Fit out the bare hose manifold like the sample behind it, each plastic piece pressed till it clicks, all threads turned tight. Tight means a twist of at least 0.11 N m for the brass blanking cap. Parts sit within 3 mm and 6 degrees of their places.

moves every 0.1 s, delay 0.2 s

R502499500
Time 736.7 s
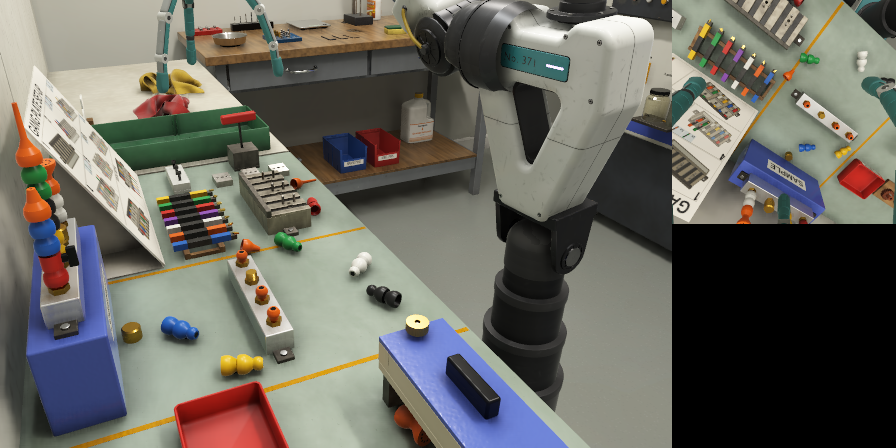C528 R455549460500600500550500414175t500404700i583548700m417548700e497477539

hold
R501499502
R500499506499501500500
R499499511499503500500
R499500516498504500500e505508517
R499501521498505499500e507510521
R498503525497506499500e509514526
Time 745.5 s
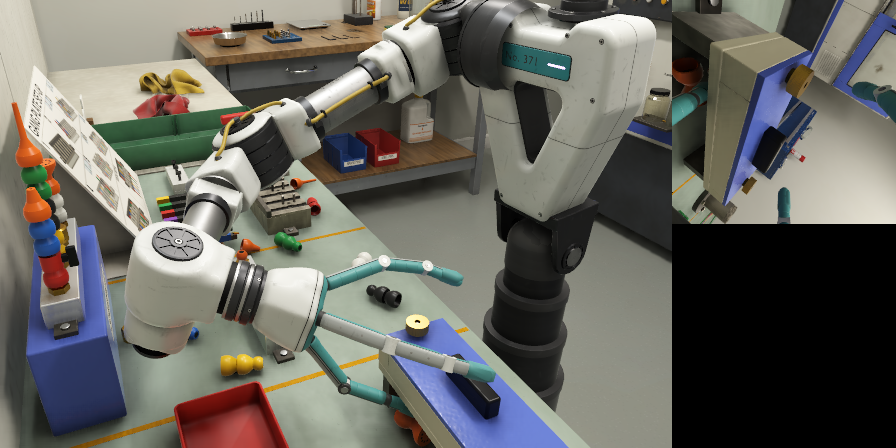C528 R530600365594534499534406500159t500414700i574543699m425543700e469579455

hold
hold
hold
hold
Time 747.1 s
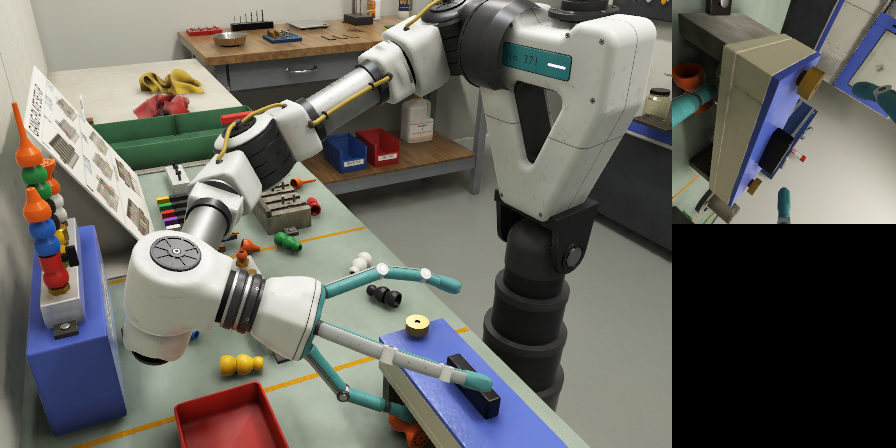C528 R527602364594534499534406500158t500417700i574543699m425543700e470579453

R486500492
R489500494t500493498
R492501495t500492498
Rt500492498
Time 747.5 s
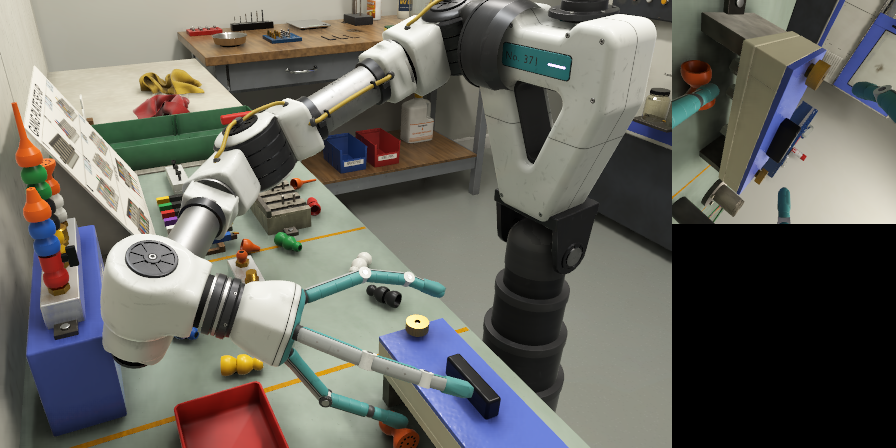C528 R523602361594534499534406500157t500417701i574543699m425543700e471577450

Rt500491497
Rt500490497
Rt500489497
Rt500489497
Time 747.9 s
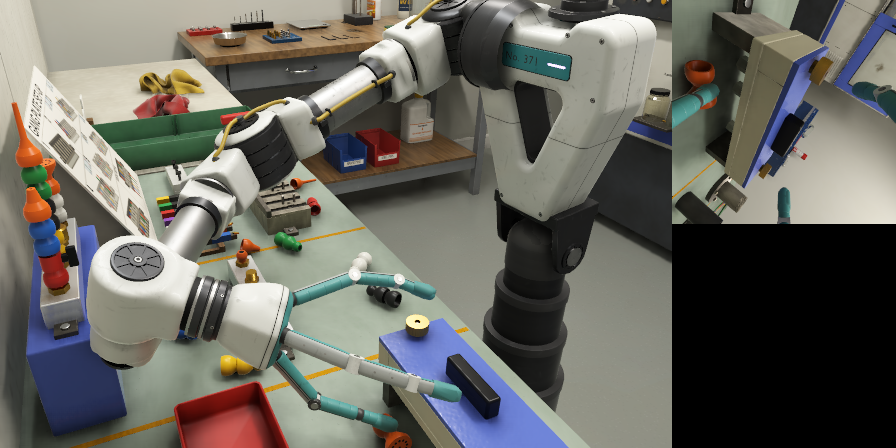C528 R521602361594534499534406500157t500417700i574543699m425543700e471576449

Rt500488497
R502502499
hold
R502501499t500488497
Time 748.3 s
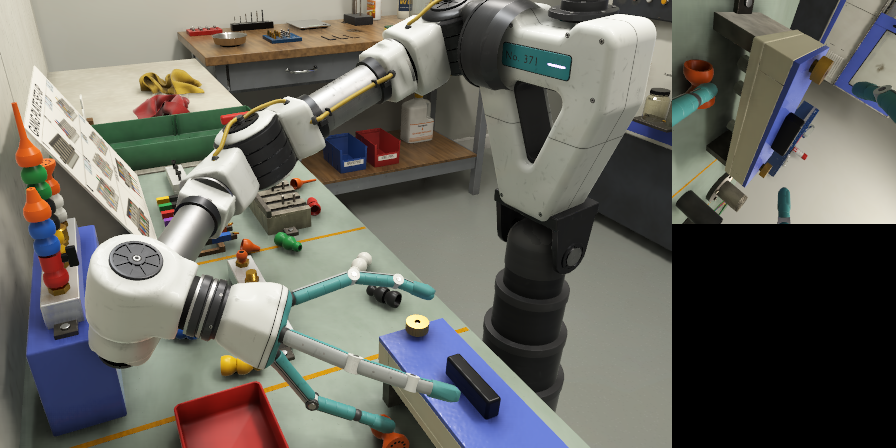C528 R520601360594535499535406500158t500416700i574543699m425543700e471576449

R502498499
R504495500
R508495501
R512497501
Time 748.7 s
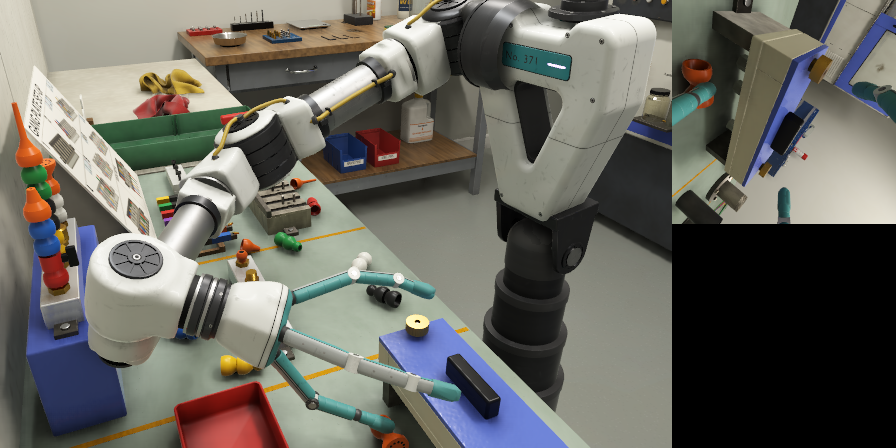C528 R521601360594535499535406500160t500412699i574543699m425543700e471576449

R514502502
R514506501t500495498
R510509501t500497499
R504509500t500497499
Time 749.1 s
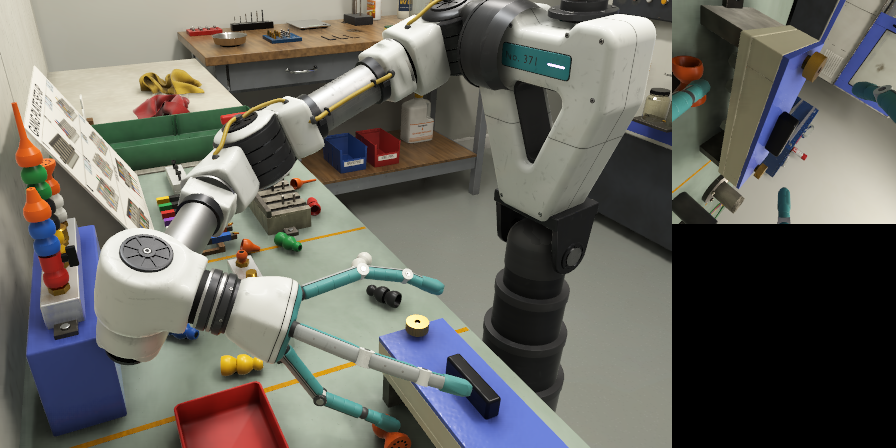C528 R524600361594535499535406500163t500409698i574543699m425543700e471576450

R496507497t500497499
R489504494
R485501492
R483500492t500491498
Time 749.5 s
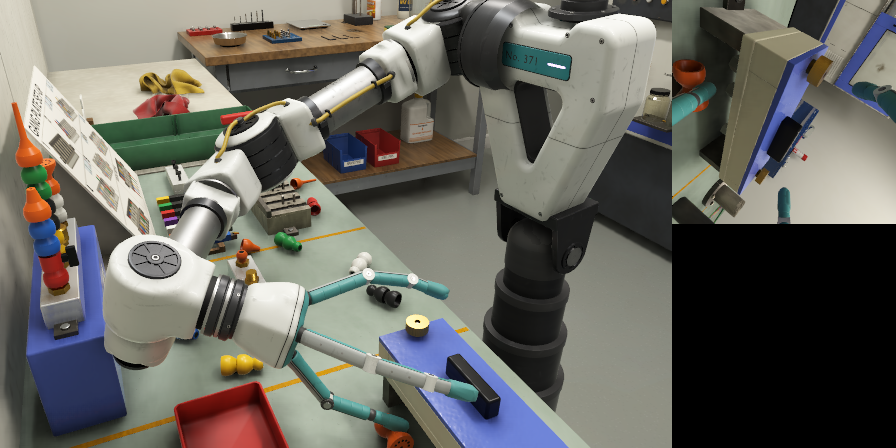C528 R523602361594535499535406499158t500416700i574543699m425543700e471577450

R482499493
R480498493t500489497
R480498493
R480499493t500490497
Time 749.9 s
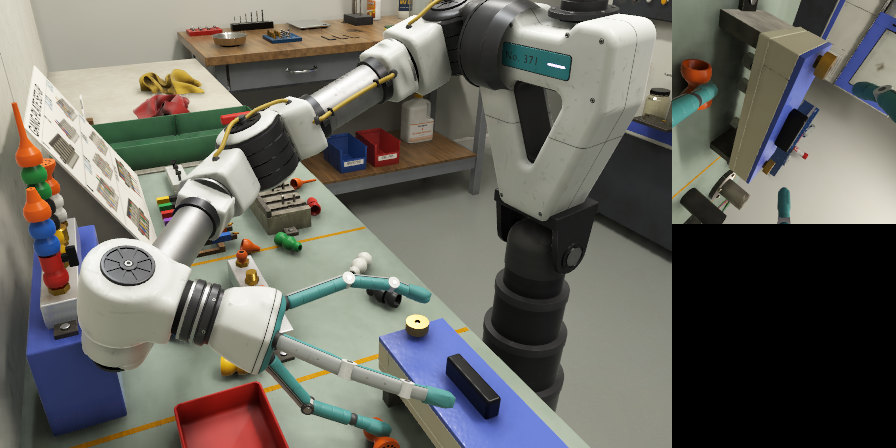C528 R517601359594534499534406499159t500415700i574543699m425543700e472575446

R480501494
R480501494
R484499496
R490494497
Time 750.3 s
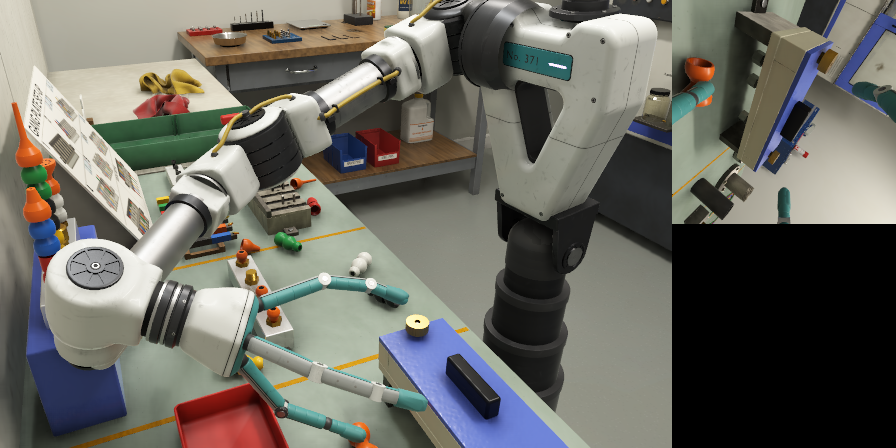C528 R511601357594535499535406499160t500412699i574543699m425543700e474572442

R496485499t500500501
R498479500t500506502
R501481500t500507502
Rt500505501
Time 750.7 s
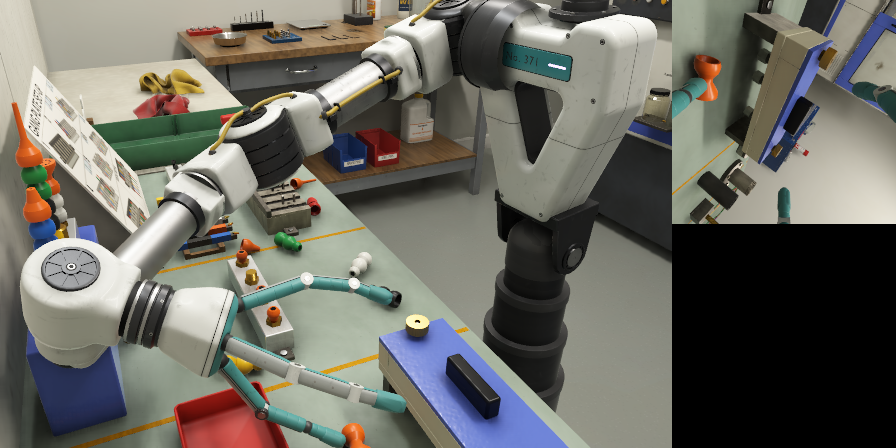C528 R508598356594534499534406499163t500408699i574543699m425543700e474570441

hold
R502498500t500501500
hold
hold
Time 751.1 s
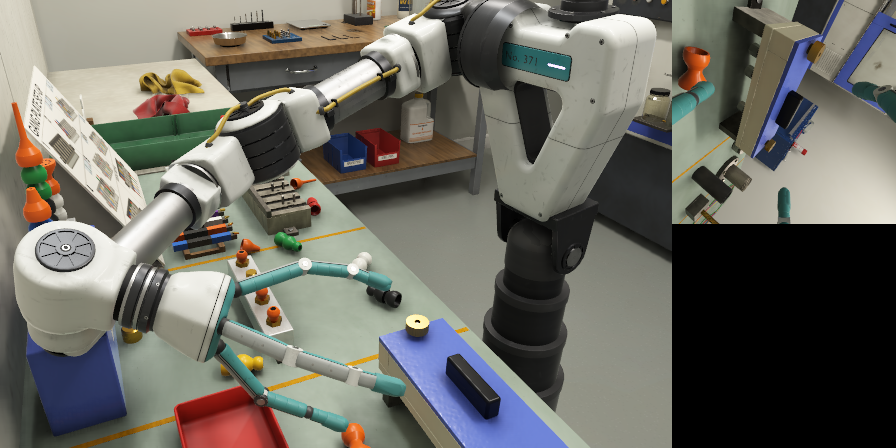C528 R508595356594534499534406500160t500413699i574543699m425543700e474569441

R503497510495498506500t500504500i496498500m503498500
R504495523491496512500t500510500i491495500m508495500
R504493544486493518500t500512500i489494500m510494500
R504493562484491521500t500512500i490494500m510494500
R502493573483490522500t500512500i489494500m510494500
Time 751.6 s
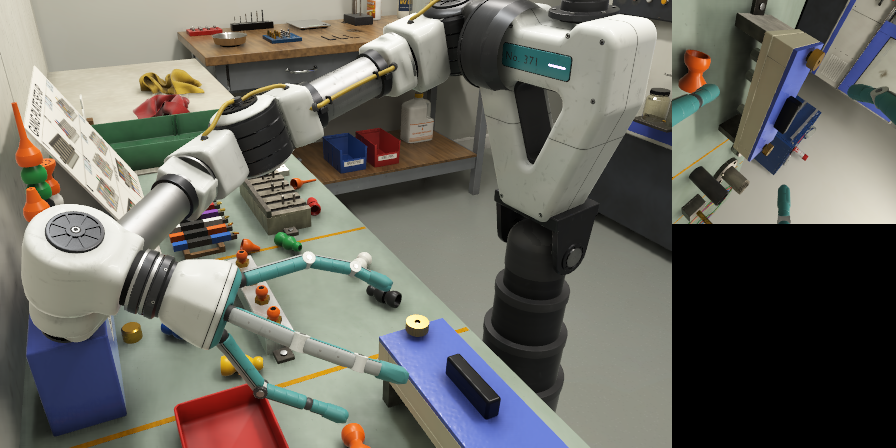C528 R509595361590543499543410507141t500423699i566538699m433539700e468567449

R500493579483489522500t500512500i489494500m510494500
R496493580485488522500t500512500i489494500m510494500
R492494579486487522500t500512500i489494500m510494500e480476576
R486494577487486522500t500512500i489494500m510494500
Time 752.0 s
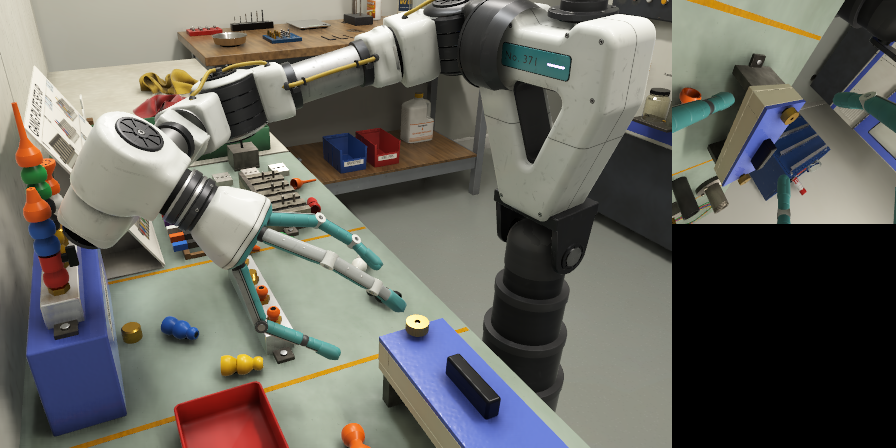C528 R508595385578563499561426528111t500438699i553531699m445531700e458562474

R480495576488485522500t500512500i490494500m510494500
R473495573489484522500t500512500i490494500m510494500
R467496570489483522500t500512500i490494500m511494500
R461496565491483522500t500512500i490494500m511494500
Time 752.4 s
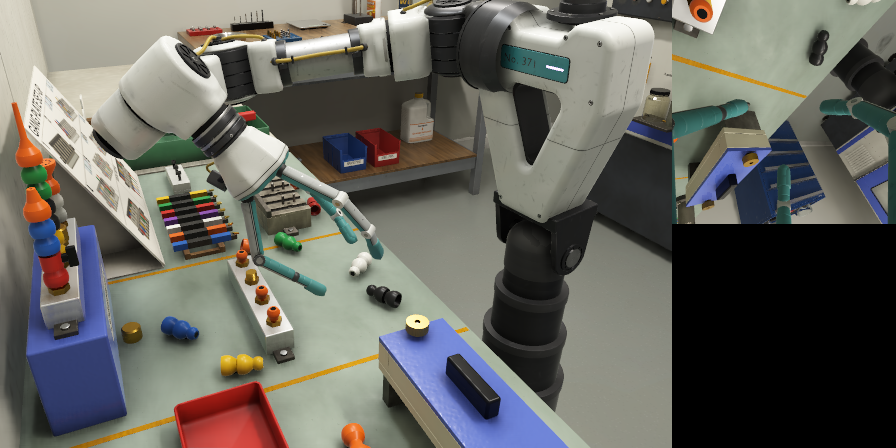C528 R501594408560580499571447547081t500454699i540523699m458524700e454555496

R455496561492482522500t500512500i490494500m511494500
R450496556493482522500t500512500i490494500m511494500
R446497552494482522500t500505500i496497500m509495500
R442497548495481523500t500504500i496497500m505497500
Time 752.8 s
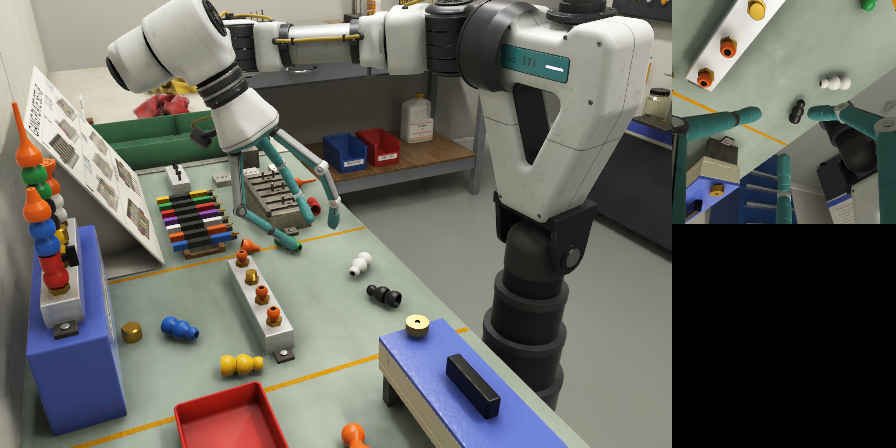C528 R486594428540591499571469564051t500470700i527516699m471517700e456549515

R441497544496481523500t500504499i495497499m504498499
R446497537497482522500t500515496i483490495m515491495
R453497529498483520500t500503499i497498499m504498499e512489532
R466498521499486517500t500496501i504503501m497502501
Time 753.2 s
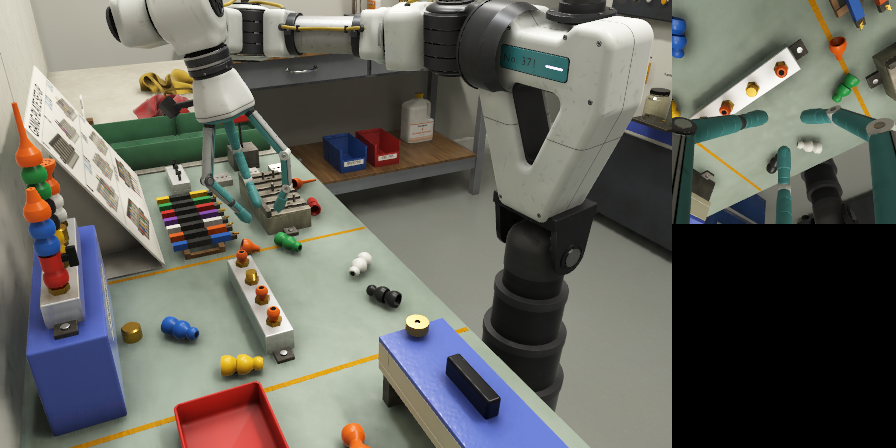C528 R467594443518598499561489578032t500478698i519511698m480511698e460545528

R478498513500488514500
R489499507500492510500
hold
hold
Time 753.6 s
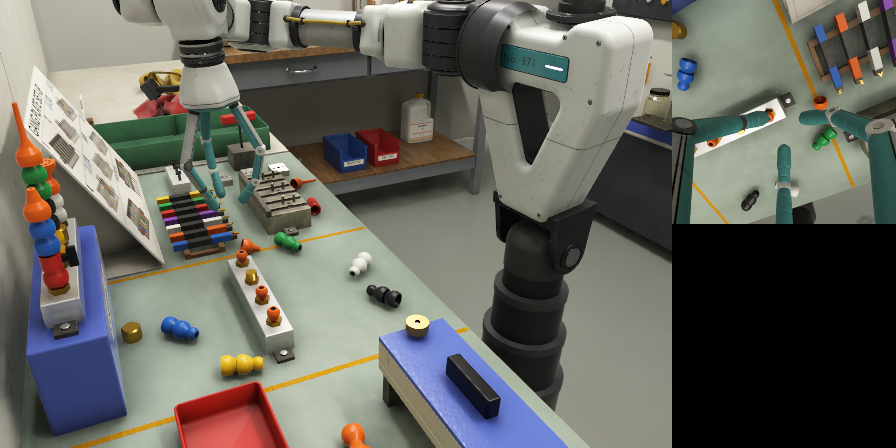C528 R456594448502600500551499586039t500474699i523513699m478513699e463543534

hold
hold
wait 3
R502498499
hold
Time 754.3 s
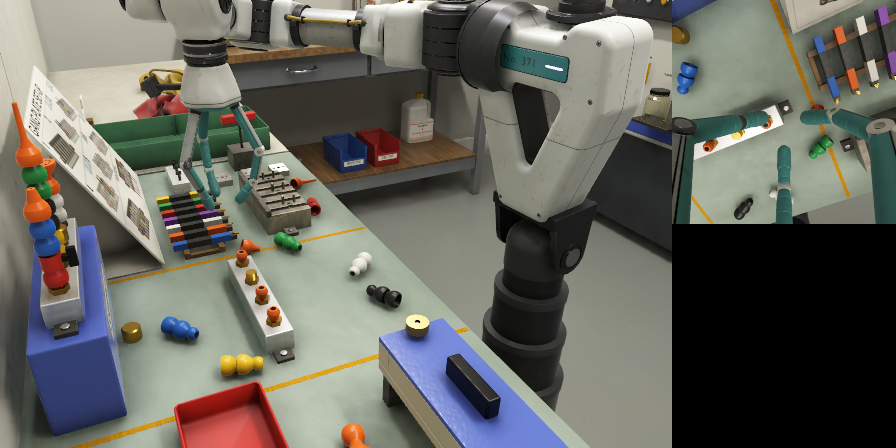C528 R456594448500600500550500587040t500474699i523513699m477513699e463542534

hold
B496502500
B485506500
B470512500
B458517500
B454520500
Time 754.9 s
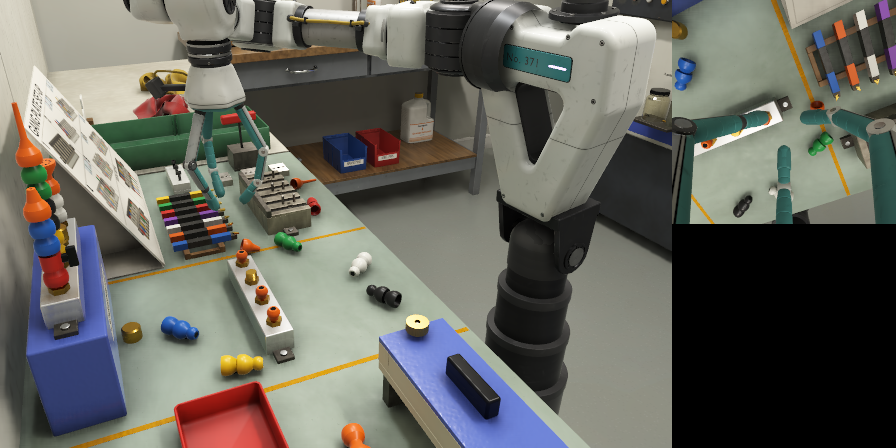C528 R461595450500600500550500587040t500474699i523513699m477513699e469542535

B457518500
B467513500
B482506500
hold
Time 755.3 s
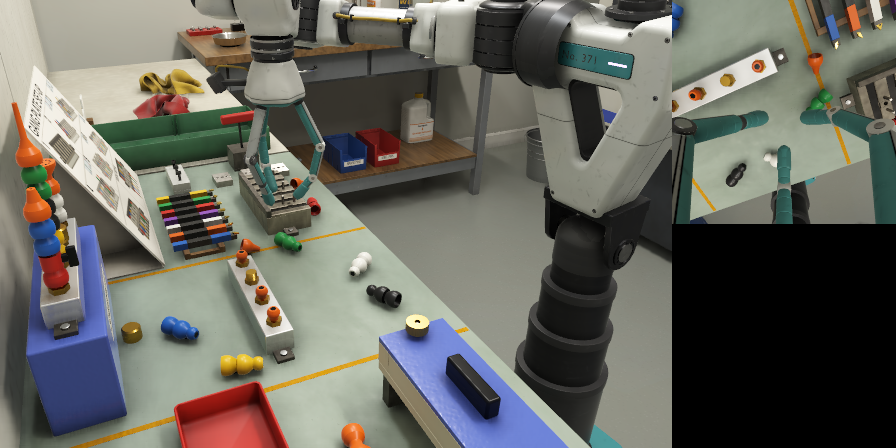C528 R482593451499600500549500587040t500474699i523513699m477513699e487542537

hold
hold
hold
hold
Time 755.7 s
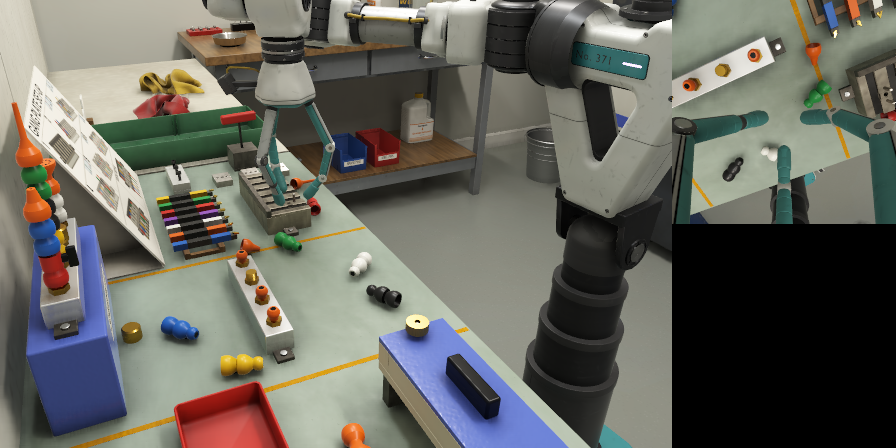C528 R481594453500600500550500587040t500474699i523513699m477513699e489543539

hold
hold
hold
hold
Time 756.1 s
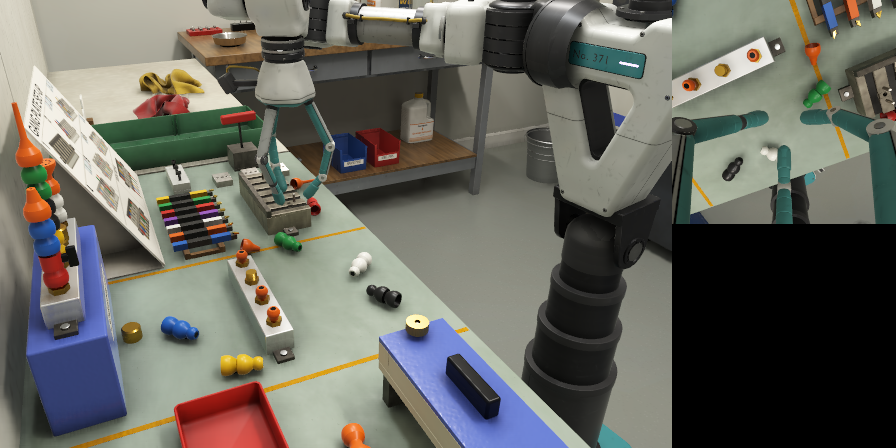C528 R482594452500600500550500587040t500474699i523513699m477513699e489542538

hold
R502500505496508500500t500503500i498499500m503498500
R503501512492516500500t500504500i497498500
R504505529485529500500m503498500
R505508545480539498500t500503501i497498501m503498501
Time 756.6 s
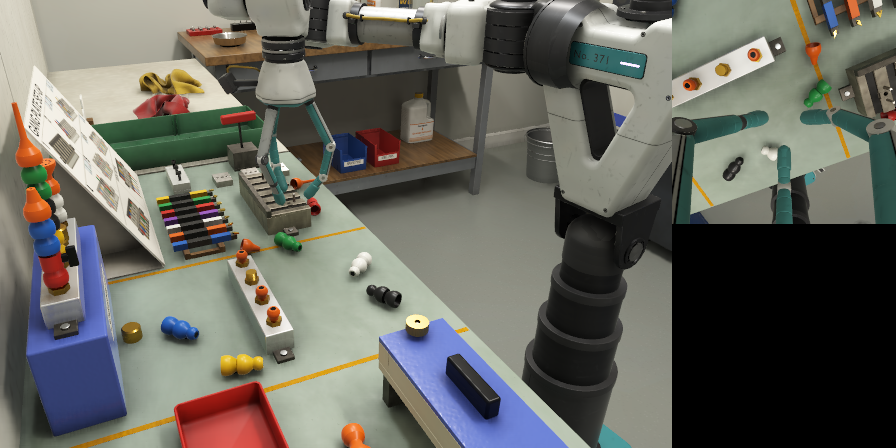C528 R482594452500600499552501585037t500476699i522513699m479512699e490543541

R505512558476546496500t500504499i495497499m505497499
R507514566474548492500t500518494i478487492m523487491
R507515570473548489500t500504499i495497499m505497499
R507516572473547486500t500495502i505503502m494503502e629478580
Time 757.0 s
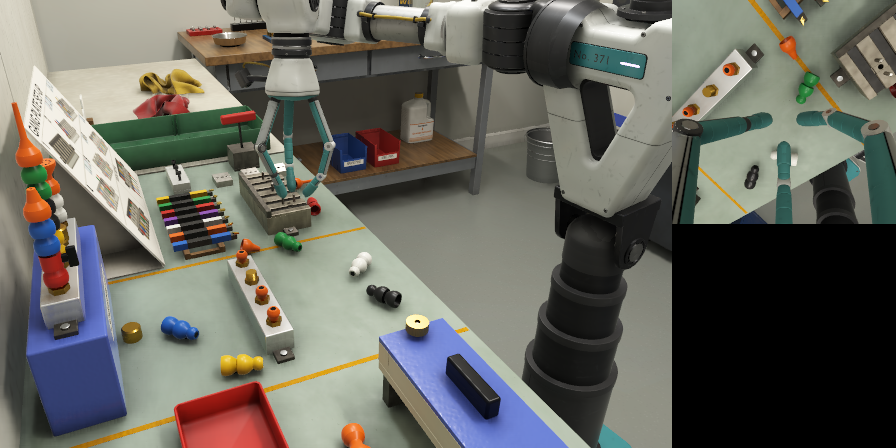C528 R483597465497598478581515556025t500481699i517510699m484509699e511544568

R507517573473547483500m487508505e629478561
R506519573472546480500e620484542
R505521571471544477500e606492527
R504523568471542475500e588501516
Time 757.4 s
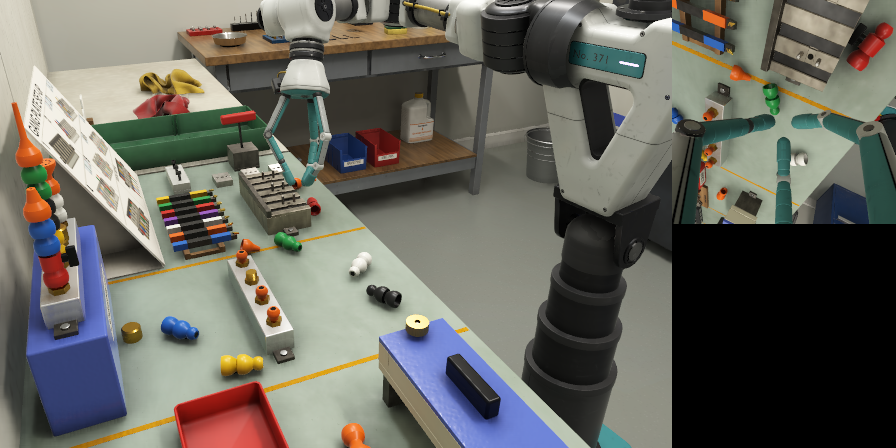C528 R485602485494588453599510506026t500480699i517510699m483510699e549537589

R504523558474536476500e565508508
R503521545478529478500e543511504
R503517529483521483500e527511502
R502512517488514487500e514510501
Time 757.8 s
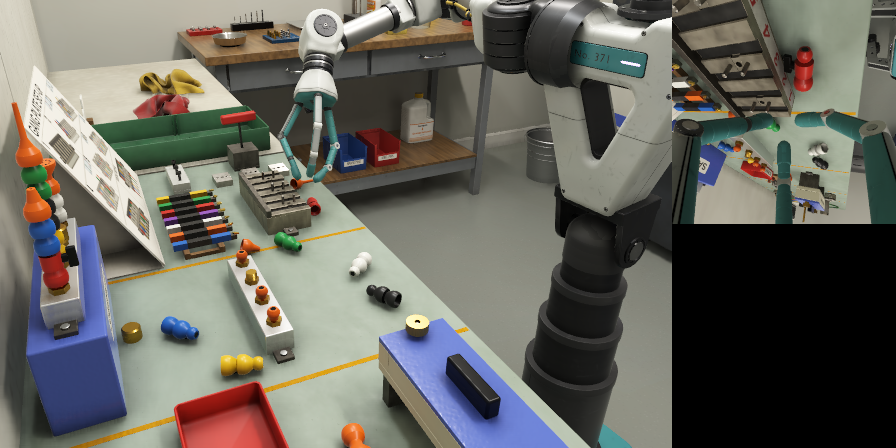C528 R486608503490573432592480465028t500480699i517510699m482510699e573538593

R501507508493509492500
hold
hold
hold
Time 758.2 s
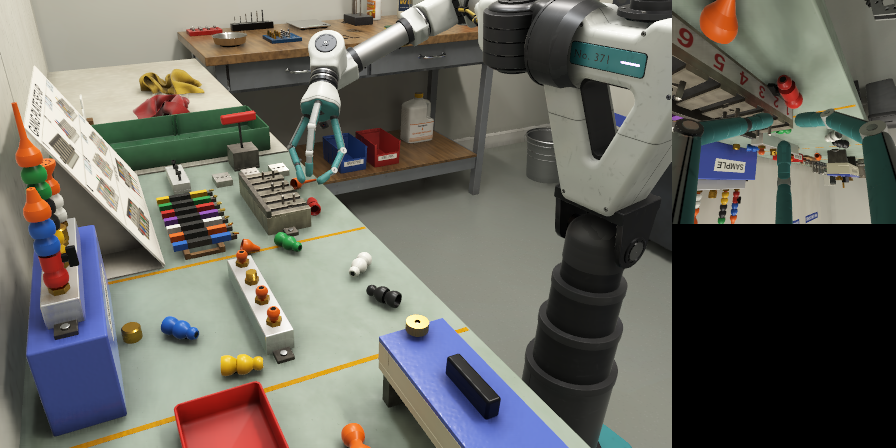C528 R487612509488564424581463455028t500480699i517510699m482510699e577540593

R501499499
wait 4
R500499498
hold
hold
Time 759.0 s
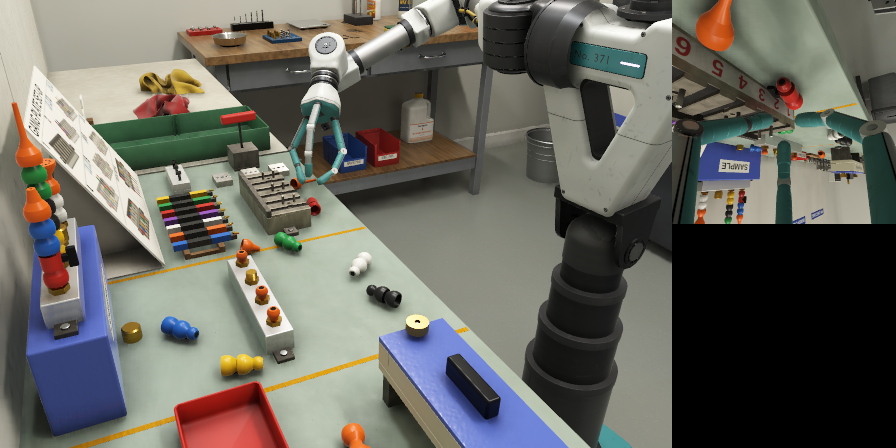C528 R487612509488564424580462455028t500480699i517510699m482510699e577540593

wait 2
R500499500500497500500
R500500500500495500500
R500509500500495500500
R501519499500496500500
